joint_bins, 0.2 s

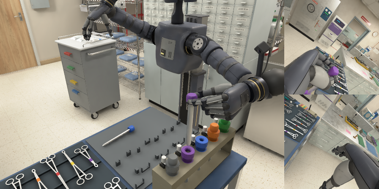R joints 120 14 -79 82 82 -98 67, 541 6 393, 0 0 -100, 100 0 0, 96, tips 15 -12 123, 21 106 124, 4 106 125, -13 107 122, -28 104 102. L joints 28 70 16 64 111 -62 29, 555 610 328, 56 -79 -24, -82 -57 -5, 11, tips 15 -29 124, 15 -65 125, 7 -45 63, -10 -43 56, -22 -42 51. Torso joints 654. Base. Camera 924 927 590, -49 -74 -46, -83 56 -3

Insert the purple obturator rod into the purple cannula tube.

128 128 128 128 128 128 128 255 128 128 128 128 128 128 128 128 128 128 128 128 128 128 128 115 126 138 132 125 134 137 0 128 128 128 128 128 128 128 128 128 128 128 128 128 128 128 128 128 128 128
